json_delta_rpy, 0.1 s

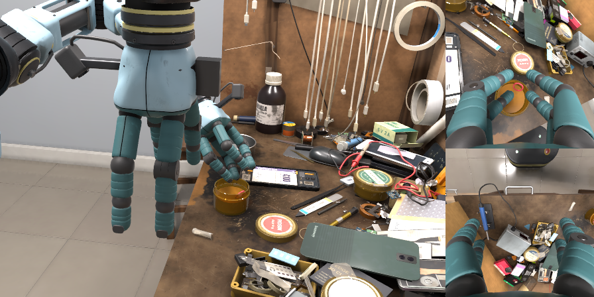R 449 -100 218, 0 0 -100, 0 100 0, 112, tips 19 -66 131, 19 66 131, -19 66 131, -19 -66 131. L 505 201 80, 62 -44 -65, -27 -90 36, 17, tips 19 17 131, 19 -17 131, -19 -17 131, -19 17 131. Camera 543 -437 417, -9 90 -43, 99 12 4

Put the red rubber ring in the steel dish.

{"left": {"position": {"x": 0.9, "y": -0.7, "z": -1.3}, "rotation": {"roll": -1.4, "pitch": 3.0, "yaw": 2.4}}}
